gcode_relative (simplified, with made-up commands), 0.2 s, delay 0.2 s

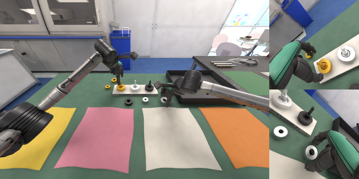R 533 -172 22, 0 0 -100, 100 -1 0, 67, tips 15 6 124, 23 87 126, 6 88 126, -10 40 66, -22 39 60. L 631 88 94, 0 0 -100, -100 0 0, 66, tips 15 -6 124, 24 -87 125, 6 -87 126, -10 -40 65, -22 -39 59. Base. Head 0 28. Camera 191 0 395, 75 0 -66, 0 -100 0

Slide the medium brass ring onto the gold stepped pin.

T1 G91 G1 X0.0 Y0.0 Z0.0 A0.0 B0.0 C0.0 S66.7
T2 G91 G1 X28.3 Y16.4 Z1.8 A0.0 B0.0 C0.0 S66.6
